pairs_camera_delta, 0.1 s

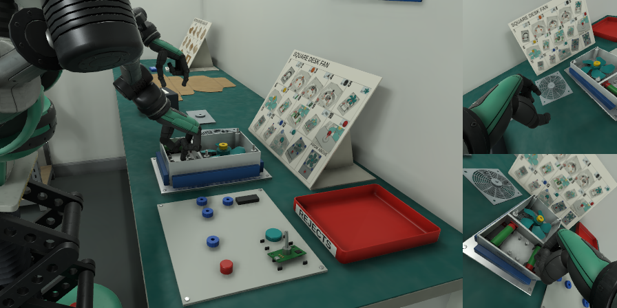R -115 7 868, -2 91 42, 91 -15 38, 0, tips 21 44 80, 17 47 124, 6 43 74, -10 40 66, -22 38 60. L -176 -221 1110, 4 99 14, -98 7 -20, 29, tips 15 -16 125, 15 -77 125, 6 -44 74, -10 -40 66, -21 -39 60. Base. Camera 433, 2 -91 -42

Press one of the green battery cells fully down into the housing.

R: position x=+1 y=-19 z=-9 rotation rx=-0.1 ry=+0.0 rz=+0.1 thumb thumb_x=+0 thumb_y=+0 thumb_z=+0 index index_x=-1 index_y=+8 index_z=+2 middle middle_x=+0 middle_y=+0 middle_z=+0 ring ring_x=+0 ring_y=+0 ring_z=+1 little little_x=+0 little_y=+0 little_z=+0 | L: position x=+1 y=+0 z=+0 grip=+1 thumb thumb_x=+0 thumb_y=+0 thumb_z=+0 index index_x=+0 index_y=+1 index_z=+0 middle middle_x=+0 middle_y=+0 middle_z=+0 ring ring_x=+0 ring_y=+0 ring_z=+0 little little_x=+1 little_y=+0 little_z=+0 | base forward=+0 left=+0 turn_left=+0.0
